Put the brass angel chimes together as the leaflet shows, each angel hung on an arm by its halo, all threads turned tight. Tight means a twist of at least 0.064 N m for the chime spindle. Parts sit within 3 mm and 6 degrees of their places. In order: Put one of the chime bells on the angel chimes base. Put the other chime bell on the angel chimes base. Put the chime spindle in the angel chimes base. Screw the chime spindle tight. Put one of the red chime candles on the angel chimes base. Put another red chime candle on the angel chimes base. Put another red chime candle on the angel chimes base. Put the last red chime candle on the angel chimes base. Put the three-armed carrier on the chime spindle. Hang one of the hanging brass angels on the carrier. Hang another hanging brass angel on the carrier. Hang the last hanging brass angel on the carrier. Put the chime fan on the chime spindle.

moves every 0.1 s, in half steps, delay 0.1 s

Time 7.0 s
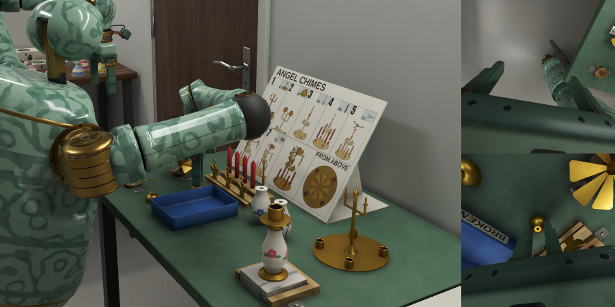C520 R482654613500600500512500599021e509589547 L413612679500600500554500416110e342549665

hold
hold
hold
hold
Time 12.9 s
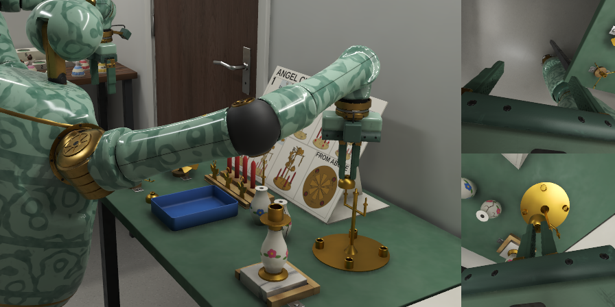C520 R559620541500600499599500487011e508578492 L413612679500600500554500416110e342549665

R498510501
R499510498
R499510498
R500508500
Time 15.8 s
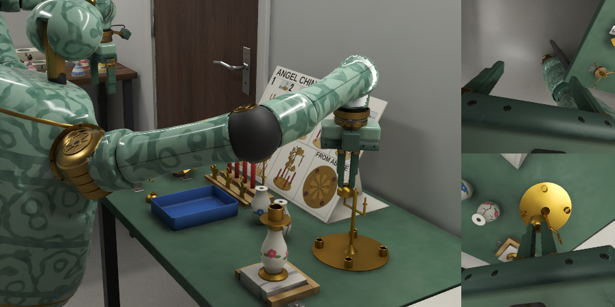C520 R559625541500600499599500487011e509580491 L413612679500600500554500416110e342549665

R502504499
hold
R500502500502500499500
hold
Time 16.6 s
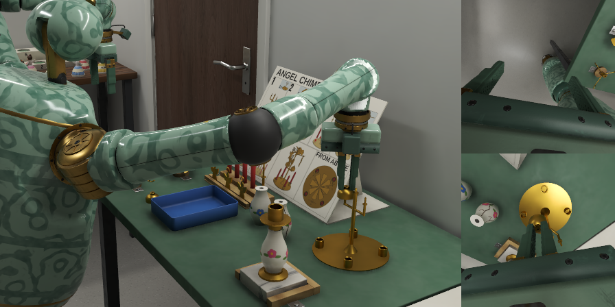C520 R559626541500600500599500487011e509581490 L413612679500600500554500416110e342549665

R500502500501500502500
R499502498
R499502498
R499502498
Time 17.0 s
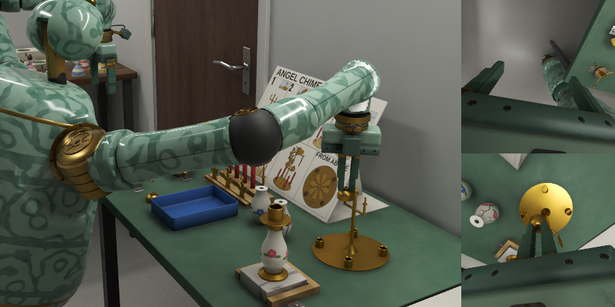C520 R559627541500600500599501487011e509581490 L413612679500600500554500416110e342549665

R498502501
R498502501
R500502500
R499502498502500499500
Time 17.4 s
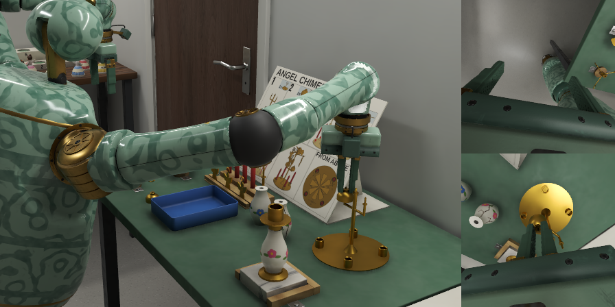C520 R559628541500600500599500487011e509582490 L413612679500600500554500416110e342549665

R499504498
hold
R500506500
R500504500
hold
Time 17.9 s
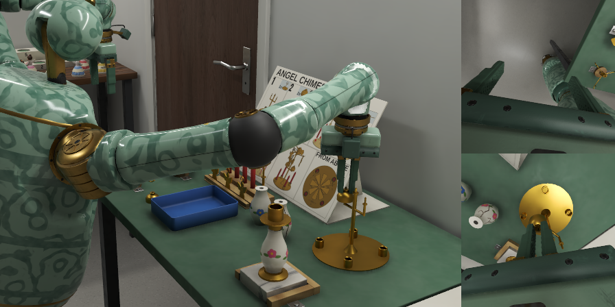C520 R559628541500600501599500487011e509582490 L413612679500600500554500416110e342549665

hold
R499502498
R500500500
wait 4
R500500500500500500510
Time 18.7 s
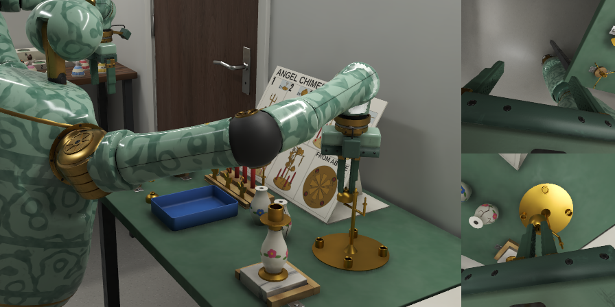C520 R559628541500600501599500487011e509582490 L413612679500600500554500416110e342549665

R500500500500500500508
R499496498
R499482498
R494470502
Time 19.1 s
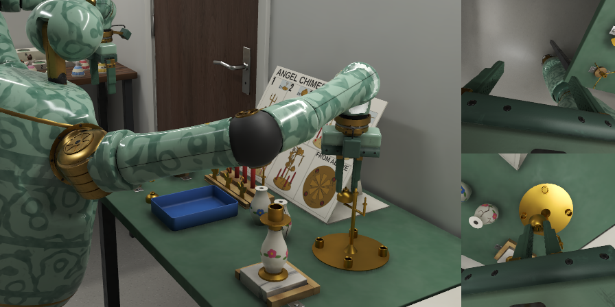C520 R559627541500600501599500487019e509582490 L413612679500600500554500416110e342549665

R475468513499494498500
R451474524499488498500
R428484535500484500500
R410496546501482502500
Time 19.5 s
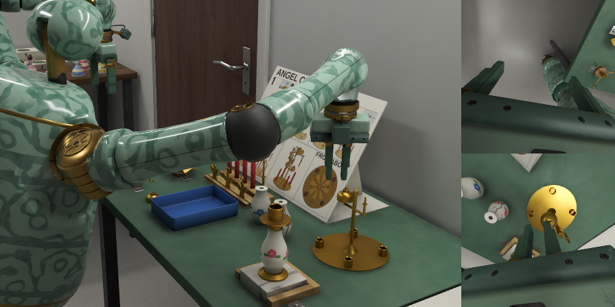C520 R550621546501600501600499495019e507579489 L413612679500600500554500416110e342549665

R403506549501480502500
R401510549501480502500
R402512551501480502500
R402516551499480503500
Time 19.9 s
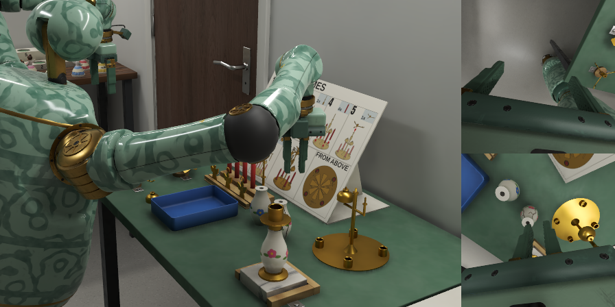C520 R529623557501600501600499510019e507579489 L413612679500600500554500416110e342549665

R400518552499478503500
R401518549501478502500
R403520549501480502500
R402520551501480502500
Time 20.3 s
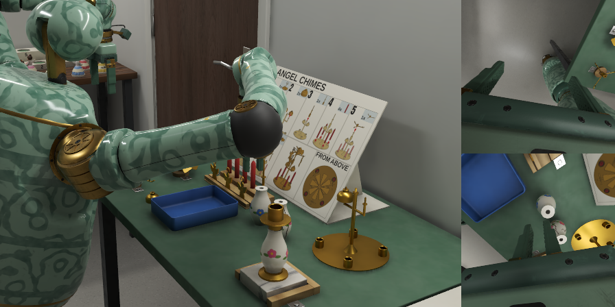C520 R508627568501600500597499525019e510579497 L413612679500600500554500416110e342549665

R402522551501480502500
R403524550501480502500
R403524549501480502500
R402524551501478502500
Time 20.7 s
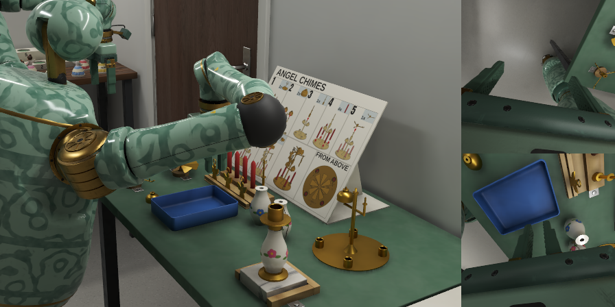C520 R490631578501600500593499538019e512580507 L413612679500600500554500416110e342549665

R402526551501478502500
R403528550501480502500e492506599
R410528546501482502500e487506592
R417526541501482502500
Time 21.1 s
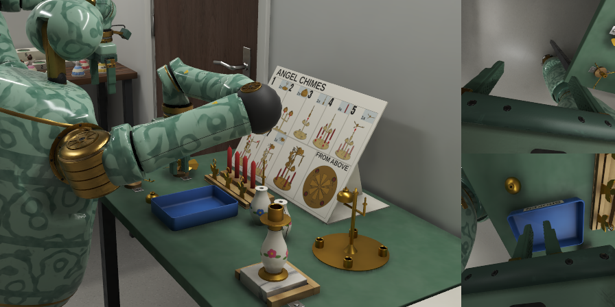C520 R470637589501600499586499552019e512580528 L413612679500600500554500416110e342549665

R434524535501484502500
R448522528503488501500
R464520518503492501500
R480514509501496502500
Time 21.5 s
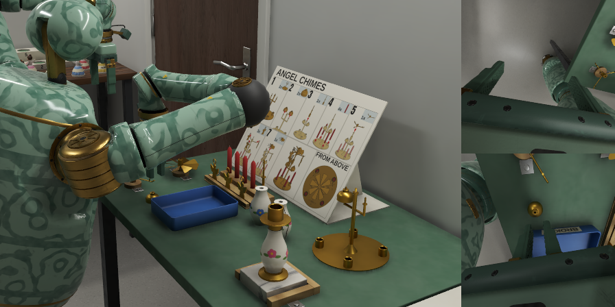C520 R456643596501600500580499561019e507583546 L413612679500600500554500416110e342549665

R491508503
hold
hold
hold
R500508500
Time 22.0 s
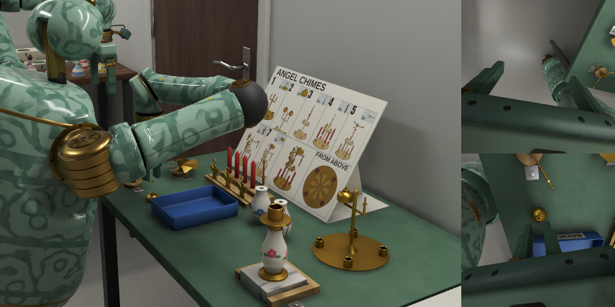C520 R455644597500600500579500561019e507584547 L413612679500600500554500416110e342549665

R500518500
R500530500
R501536502
R500534500
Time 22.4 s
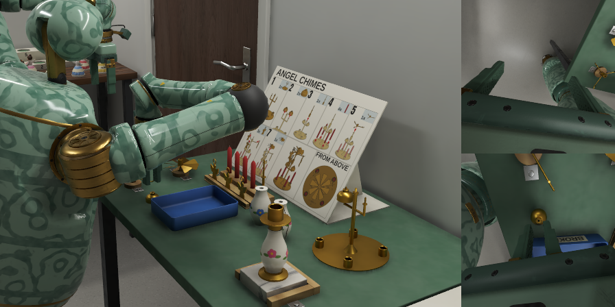C520 R455648597500600500579500561019e507586548 L413612679500600500554500416110e342549665

R500528500
R500518500
R500508500
R500502500
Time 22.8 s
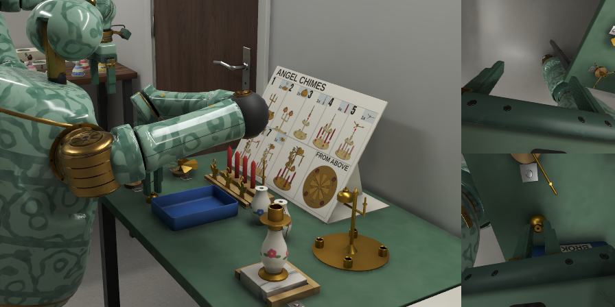C520 R456654597500600500579500561019e508590549 L413612679500600500554500416110e342549665

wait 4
R499498498
hold
R499498498
hold
hold
R499500498500500500481
hold
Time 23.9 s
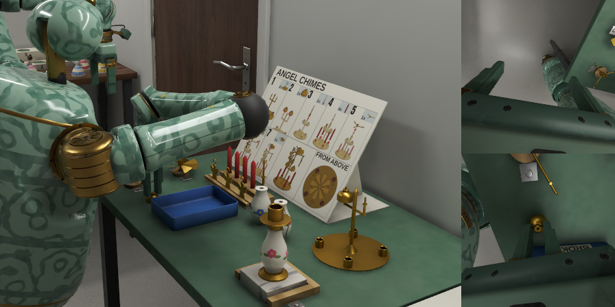C520 R456654597500600500579500561019e508590548 L413612679500600500554500416110e342549665

hold
hold
hold
R498500501
hold
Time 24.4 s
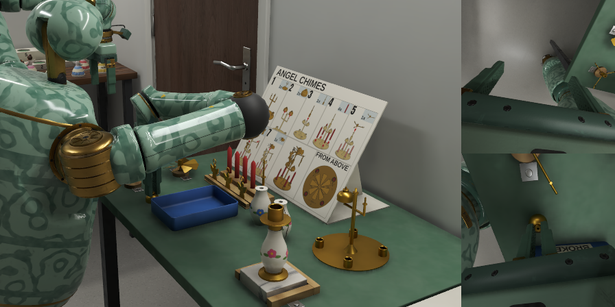C520 R456654597500600500579500561011e508590549 L413612679500600500554500416110e342549665

hold
hold
R500486500
R501472497
R510456492
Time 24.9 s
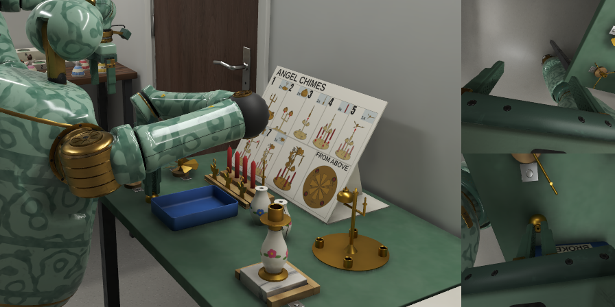C520 R456652597500600500579500561011e508588548 L413612679500600500554500416110e342549665

R522446485
R543440473
R560438461
R573440454
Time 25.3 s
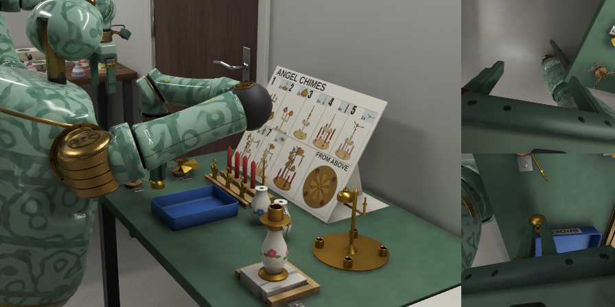C520 R463640593500600500579500561011e510581536 L413612679500600500554500416110e342549665

R580446451
R583452448
R585454447
R587458447
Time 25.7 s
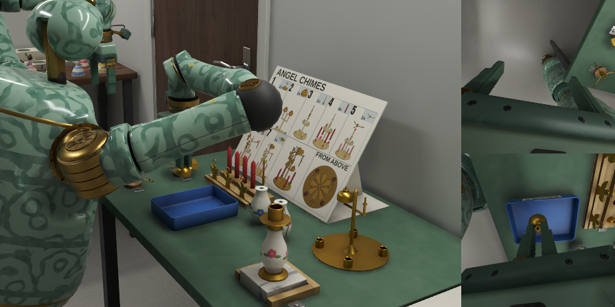C520 R478630583499600501579500561011e512577519 L413612679500600500554500416110e342549665

R589460446
R589464446
R589464446
R591466445
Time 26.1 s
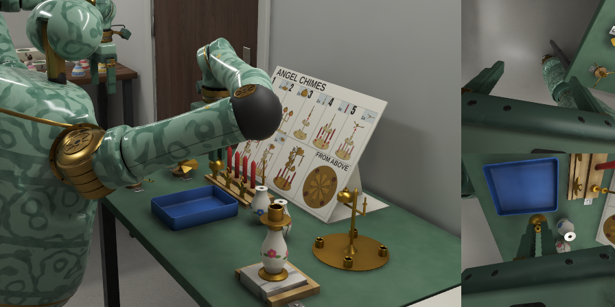C520 R499621570499600501579500561011e508574497 L413612679500600500554500416110e342549665

R590468443
R590470443
R593470445
R593472445
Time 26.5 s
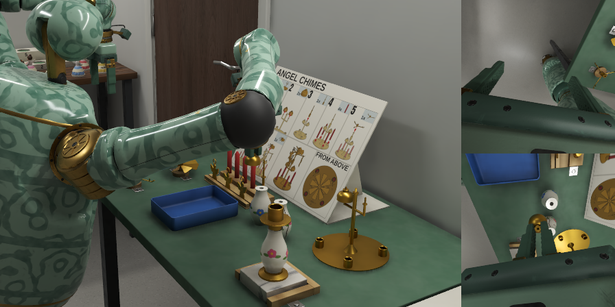C520 R518614558499600501579500561011e505574488 L413612679500600500554500416110e342549665

R594474442
R594478442
R592480443
R594482444
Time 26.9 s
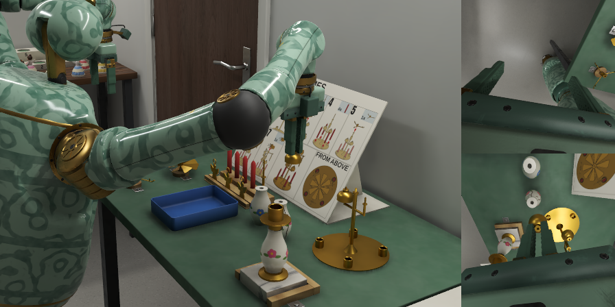C520 R538609546499600501579500561011e503572485 L413612679500600500554500416110e342549665

R594486444
R589492446
R581498449
R566504459
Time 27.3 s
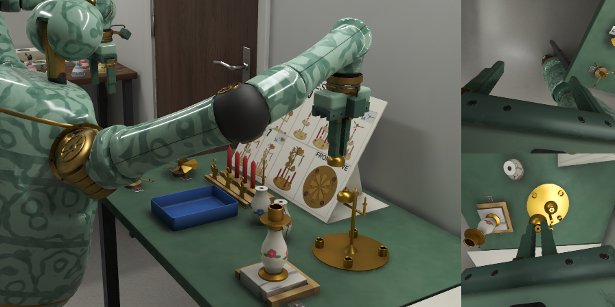C520 R557607534499600501579501561011e504570490 L413612679500600500554500416110e342549665

R550512469
R531516480
R516516490
R507510495499500498500
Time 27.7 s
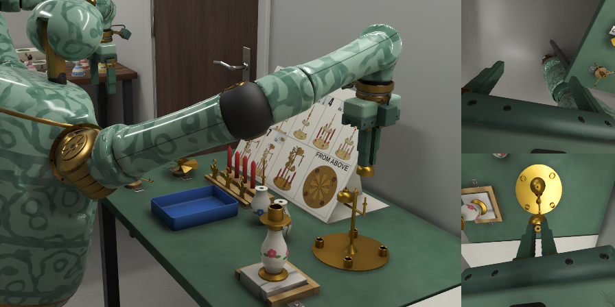C520 R566609528499600500579500561011e506571493 L413612679500600500554500416110e342549665

hold
hold
hold
R498500501
R497504503
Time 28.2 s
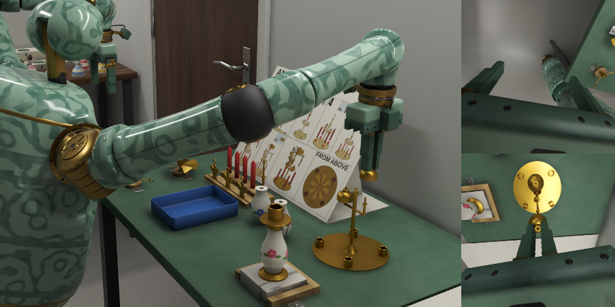C520 R567610528500600500579500561011e506572493 L413612679500600500554500416110e342549665

R495508504
R496510501
R498510501
R500510500
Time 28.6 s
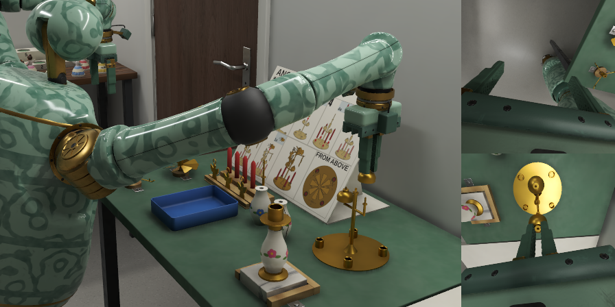C520 R566612529500600500579500561011e506573492 L413612679500600500554500416110e342549665

R500510500
R497510499
R497508499
R499508498
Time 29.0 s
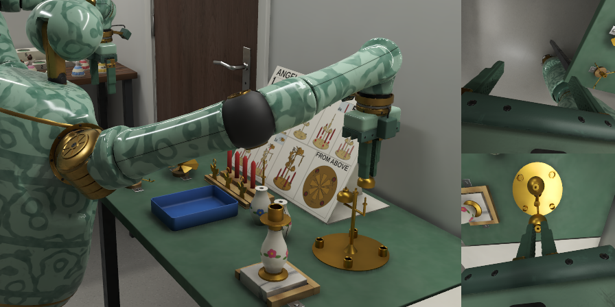C520 R566615528500600500579500561011e506575491 L413612679500600500554500416110e342549665

R500510500
R500510500
R498510501
R497510499
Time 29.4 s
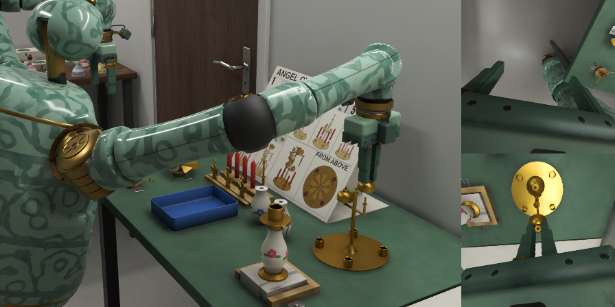C520 R566617529500600500579500561011e507576490 L413612679500600500554500416110e342549665

R499510498
R500510500
R500510500
R497510499
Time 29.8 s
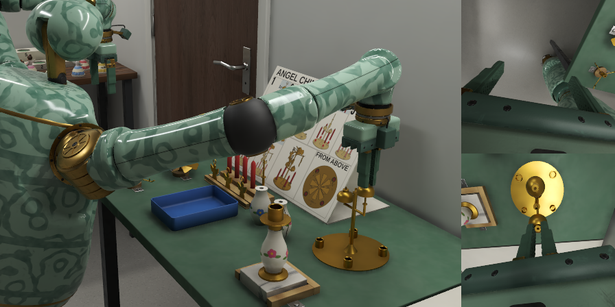C520 R566620529500600500579500561011e507577489 L413612679500600500554500416110e342549665

R497510499
R500510500
R500508500
R500508500
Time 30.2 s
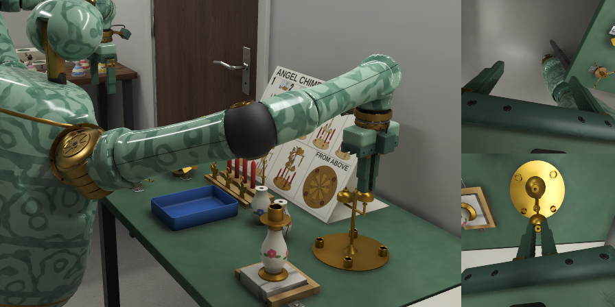C520 R566622529500600500579500561011e507578489 L413612679500600500554500416110e342549665

R497510499
R497510499
R500510500
R500510500
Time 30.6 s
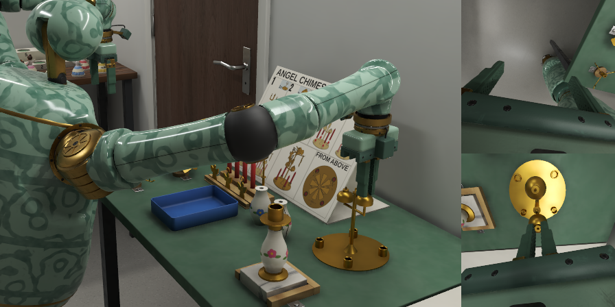C520 R566624529500600500579500561011e507579488 L413612679500600500554500416110e342549665

R497510499
R498510501
R498510501
R498510501
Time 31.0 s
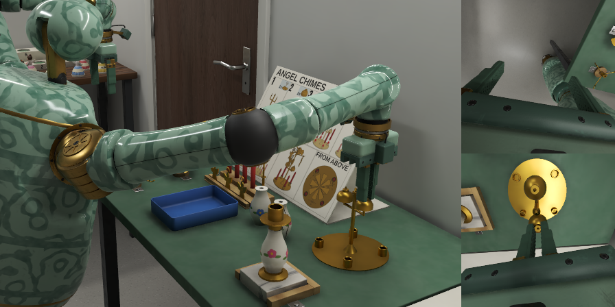C520 R566627528500600500579500561011e507581488 L413612679500600500554500416110e342549665

R500508500
hold
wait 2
R500502500500500500510
R500502500500500500508
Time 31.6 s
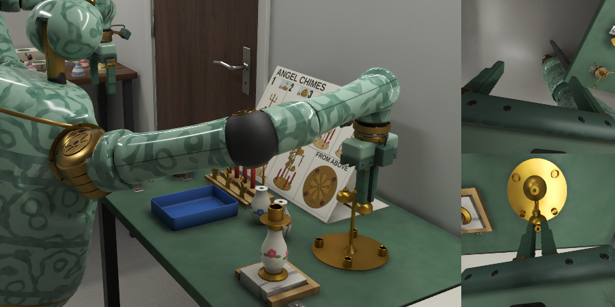C520 R566628529500600500579500561011e508581487 L413612679500600500554500416110e342549665

hold
hold
R497490499
R497476499
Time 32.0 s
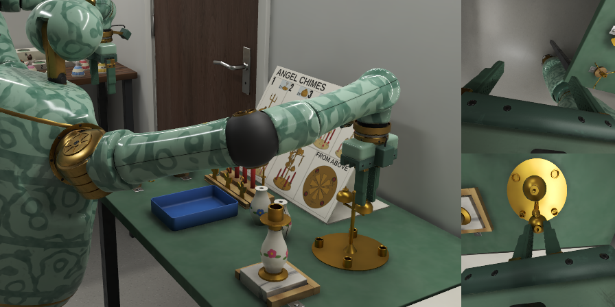C520 R566628529500600500579500561019e508581487 L413612679500600500554500416110e342549665

R496460506500500500509
R489448517
R476450534
R462460559
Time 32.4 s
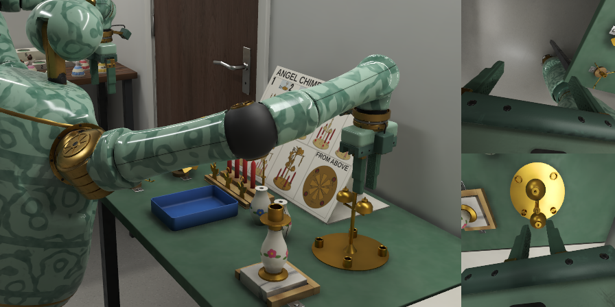C520 R565620530500600500579500561028e507577489 L413612679500600500554500416110e342549665

R451474576
R446486584
R442498585
R444506585
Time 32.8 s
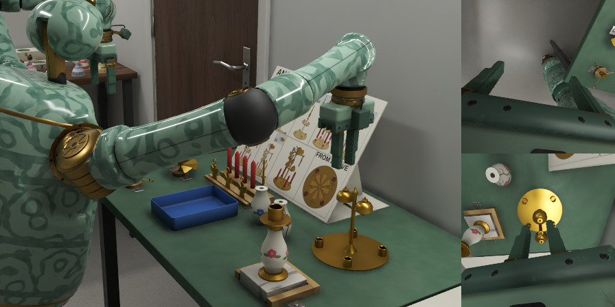C520 R554614548500600500579500561028e507573496 L413612679500600500554500416110e342549665

R444510587
R444514587
R444518585
R446520584
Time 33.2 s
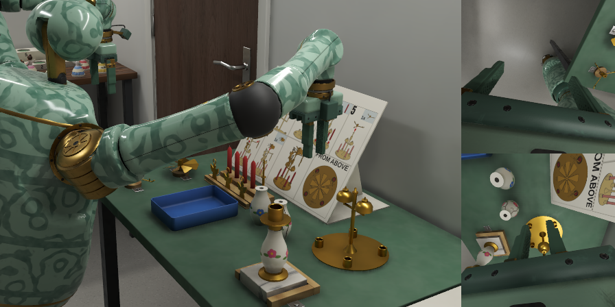C520 R542617567500600499579500561028e510573505 L413612679500600500554500416110e342549665

R446524584
R447526581
R450528578
R454528572
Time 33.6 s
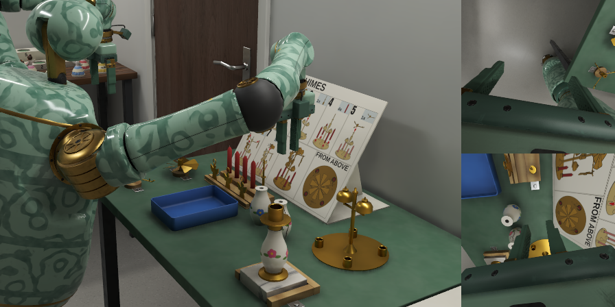C520 R532621583500600499579500561028e511575515 L413612679500600500554500416110e342549665

R459528562
R467526550
R478522534
R486518520
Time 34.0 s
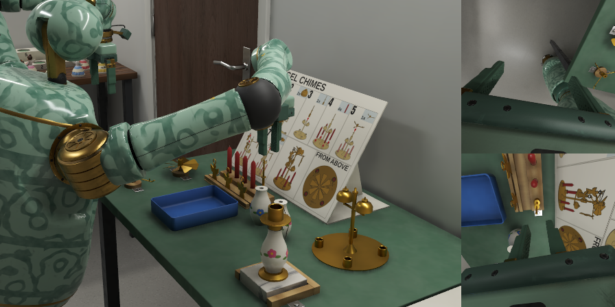C520 R523628597500600499579500561028e511578527 L413612679500600500554500416110e342549665

R493510509
hold
hold
hold
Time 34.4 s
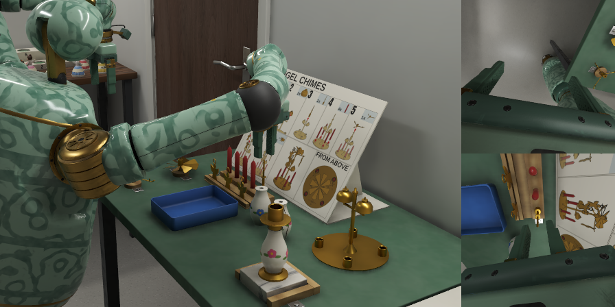C520 R522630599500600500579500561028e512579528 L413612679500600500554500416110e342549665

R499512498
R499528496
R500542496
R500552496
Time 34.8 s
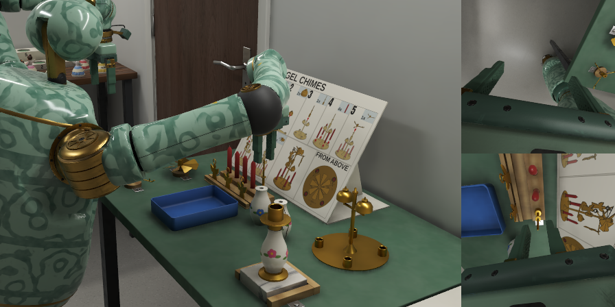C520 R522636599500600500579500561028e513582528 L413612679500600500554500416110e342549665

R499562496
R499566496
R499556498
R500542500
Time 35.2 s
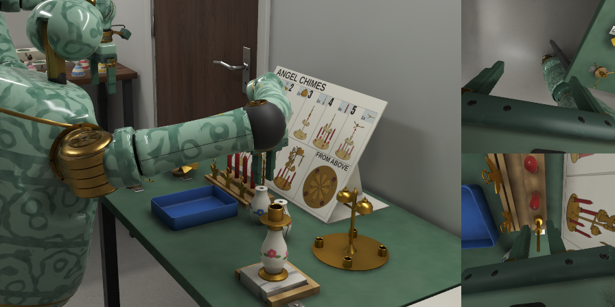C520 R522649598500600500579500561028e514590527 L413612679500600500554500416110e342549665

R497526499
R497514499
hold
hold
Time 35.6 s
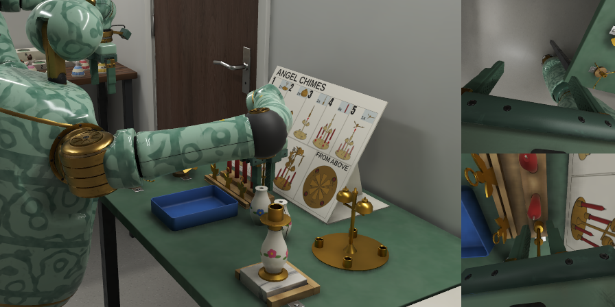C520 R522653598500600500579500561028e515592527 L413612679500600500554500416110e342549665

R500498500500500500472
hold
hold
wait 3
R499484498
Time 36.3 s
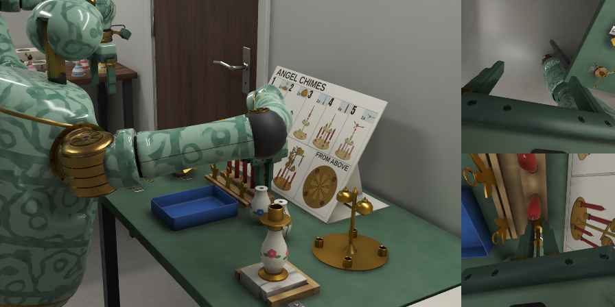C520 R522653598500600500579500561015e515592527 L413612679500600500554500416110e342549665

R500466496
R509452484500496500500
R519444470500494500500
R532440448500492500500
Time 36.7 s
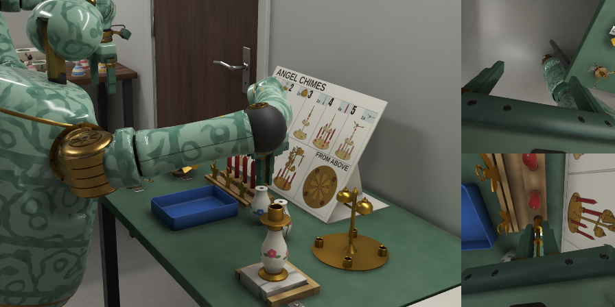C520 R523646596500600500578500563015e514587524 L413612679500600500554500416110e342549665

R545438430500492500500
R550440422500492500500
R551442419500490500500
R554446416498490501500
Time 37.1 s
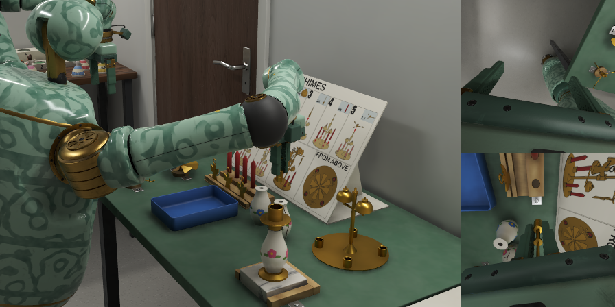C520 R531634584500600501575499567015e513582514 L413612679500600500554500416110e342549665

R556448413498490501500
R556450413497490499500
R556452413497490499500
R557454413499492498500
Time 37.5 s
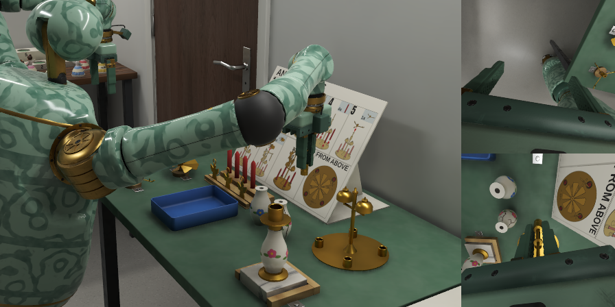C520 R543623565500600500569500572015e510577502 L413612679500600500554500416110e342549665

R556458413499492498500
R554462416498490501500
R549468424498492501500
R541476438497494499500
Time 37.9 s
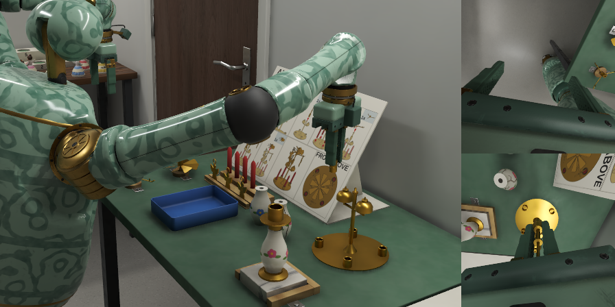C520 R556614545499600501563500577015e507572494 L413612679500600500554500416110e342549665

R533484450499496498500
R523494464499496498500
R513502478
R505502492
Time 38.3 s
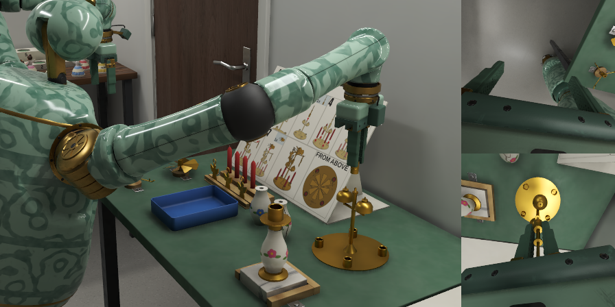C520 R562611535500600500561500579015e506572493 L413612679500600500554500416110e342549665

R501500497
hold
hold
R498500501
R496504501
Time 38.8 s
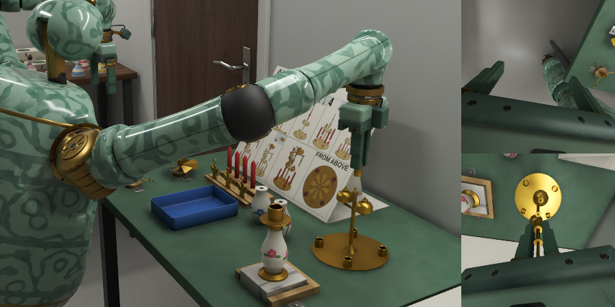C520 R563612535500600500561500579015e506572493 L413612679500600500554500416110e342549665

R496506501
R498508501
R498508501
R498510501
